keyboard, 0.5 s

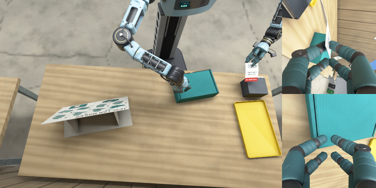R 239 916 350, 37 93 7, 91 -38 17, 5, tips 19 -11 131, 19 11 131, -19 11 131, -19 -11 131. L 661 914 511, -60 31 -74, -13 -95 -29, 0, tips 19 6 131, 19 -5 131, -19 -5 130, -19 6 130. Base. Camera 1857, 0 95 32, 100 0 0

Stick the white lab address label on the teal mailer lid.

L> a128 r8 s33 i5 q4 j3
